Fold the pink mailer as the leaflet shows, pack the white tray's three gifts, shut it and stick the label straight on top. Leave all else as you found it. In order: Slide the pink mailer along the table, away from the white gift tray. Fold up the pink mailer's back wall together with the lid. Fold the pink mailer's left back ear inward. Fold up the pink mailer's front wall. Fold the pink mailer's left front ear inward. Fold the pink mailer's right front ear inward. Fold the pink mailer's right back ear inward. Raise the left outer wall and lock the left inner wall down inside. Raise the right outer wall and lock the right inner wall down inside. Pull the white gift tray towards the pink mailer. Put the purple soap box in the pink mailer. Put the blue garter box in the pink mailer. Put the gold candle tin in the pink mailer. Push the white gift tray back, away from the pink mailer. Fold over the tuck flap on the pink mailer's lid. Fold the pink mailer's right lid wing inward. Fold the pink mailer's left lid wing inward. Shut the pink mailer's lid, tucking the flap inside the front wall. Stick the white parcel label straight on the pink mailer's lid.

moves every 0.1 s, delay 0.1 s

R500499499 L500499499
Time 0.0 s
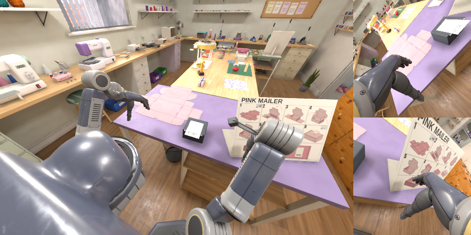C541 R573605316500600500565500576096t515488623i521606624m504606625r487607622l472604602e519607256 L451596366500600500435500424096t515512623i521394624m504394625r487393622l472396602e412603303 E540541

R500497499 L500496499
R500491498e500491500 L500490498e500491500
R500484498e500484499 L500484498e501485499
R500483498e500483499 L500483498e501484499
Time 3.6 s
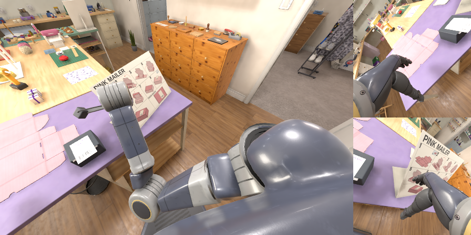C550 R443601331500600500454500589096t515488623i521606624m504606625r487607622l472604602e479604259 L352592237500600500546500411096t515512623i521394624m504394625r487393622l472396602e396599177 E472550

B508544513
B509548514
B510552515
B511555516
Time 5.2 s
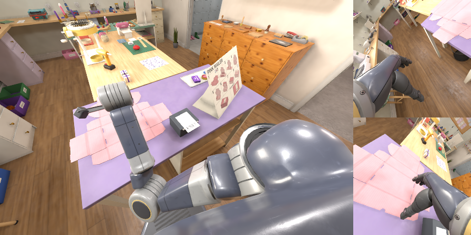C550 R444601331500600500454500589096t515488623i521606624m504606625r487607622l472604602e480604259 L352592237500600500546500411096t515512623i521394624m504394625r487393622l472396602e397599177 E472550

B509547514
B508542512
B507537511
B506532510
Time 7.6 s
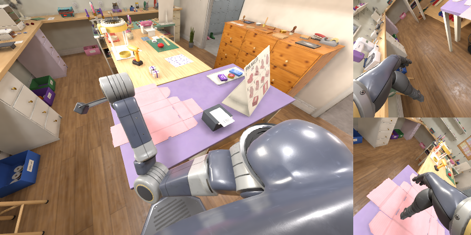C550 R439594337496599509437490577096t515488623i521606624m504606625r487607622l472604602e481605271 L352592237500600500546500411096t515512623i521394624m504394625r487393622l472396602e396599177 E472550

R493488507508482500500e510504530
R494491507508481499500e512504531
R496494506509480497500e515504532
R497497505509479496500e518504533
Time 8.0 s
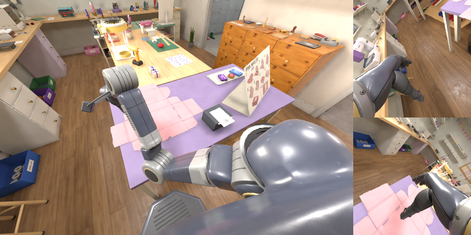C550 R435589341493598520419483556096t515488623i521606624m504606625r487607622l472604602e485607284 L352592237500600500546500411096t515512623i521394624m504394625r487393622l472396602e396599177 E472550

R500500505509478495500e521504534
R503503506509479495500e524503534
R507504507509480495500e527502533
R510503510509481495500e530500532
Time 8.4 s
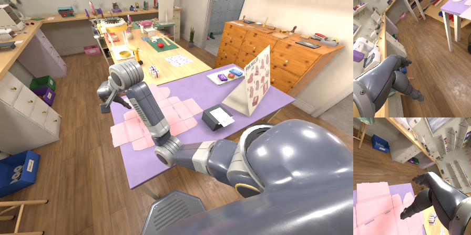C550 R434589344493595532404485524096t515488623i521606624m504606625r487607622l472604602e494608298 L352592237500600500546500411096t515512623i521394624m504394625r487393622l472396602e396599177 E472550

R513502513510482496500e532499531
R516500516510485498500e535498529
R520498518511487499500e537497527
R522497520512489499500e539496525
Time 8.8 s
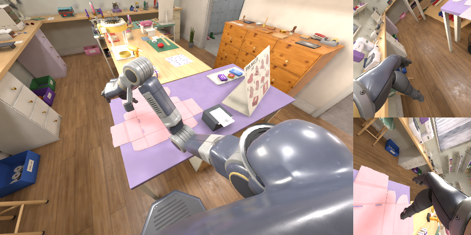C550 R440590351488588545401491493096t515488623i521606624m504606625r487607622l472604602e513608314 L352592237500600500546500411096t515512623i521394624m504394625r487393622l472396602e396599177 E472550

R524498520512490498500e541495523
R526500518511491498500e543494519
R527504516509491498500e545494514
R528508513507491497500e546494510
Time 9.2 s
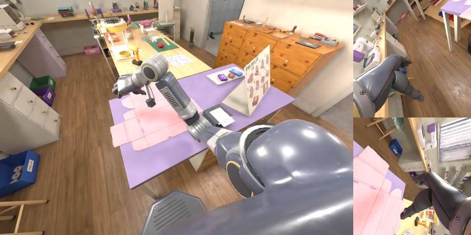C550 R449589359484580557402496478096t515488623i521606624m504606625r487607622l472604602e527606321 L352592237500600500546500411096t515512623i521394624m504394625r487393622l472396602e396599177 E472550

R530511511506492497500e546493507
R530514509505493497500e546494503
R531516506503494497500e544494499
R531518504501494497500e542493495
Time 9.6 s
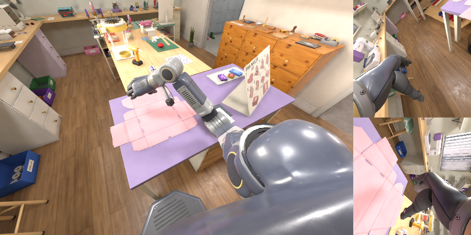C550 R461594364480575563406503466096t515488623i521606624m504606625r487607622l472604602e548604324 L352592237500600500546500411096t515512623i521394624m504394625r487393622l472396602e396599177 E472550

R531519501500494497500e541493492
R530519499499496498500e538494490
R529519498498497499500e536494488
R528518496497497499500e533494487
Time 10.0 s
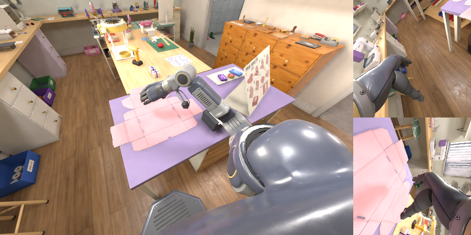C550 R474603365478576562409507459096t515488623i521606624m504606625r487607622l472604602e566602320 L352592237500600500546500411096t515512623i521394624m504394625r487393622l472396602e396599177 E472550

R527517495497498499500e529495485
R525517494496499500500e526495485
R522515493496499501500e524495485
R520513494497499501500e521496486
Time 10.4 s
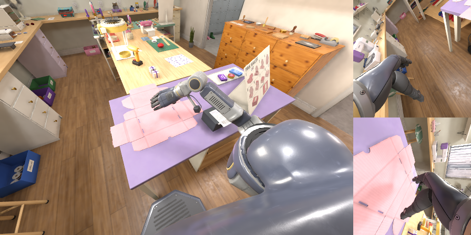C550 R485611363477579557411506456096t515488623i521606624m504606625r487607622l472604602e579599313 L352592237500600500546500411096t515512623i521394624m504394625r487393622l472396602e396599177 E472550

R518511494497500501500e517496487
R515510494497500501500e514496488
R513508494497500501500e511497490
R511507495e509498492
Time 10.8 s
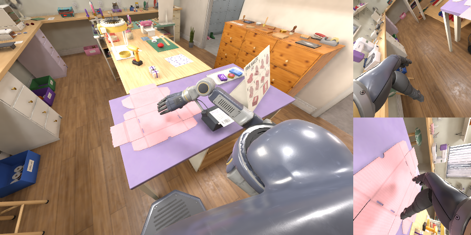C550 R492616360475581554411502455096t515488623i521606624m504606625r487607622l472604602e587598307 L352592237500600500546500411096t515512623i521394624m504394625r487393622l472396602e396599177 E472550

R508505496498500500500e506498494
R505502497e503498497
R502501499499501501500e502499498
Re501500500
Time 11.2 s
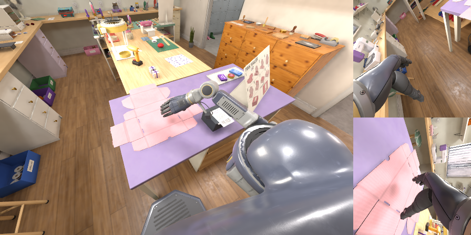C550 R496619358474582551411500455096t515488623i521606624m504606625r487607622l472604602e590597304 L352592237500600500546500411096t515512623i521394624m504394625r487393622l472396602e396599177 E472550

R501499499500500500500
R501499499
hold
hold
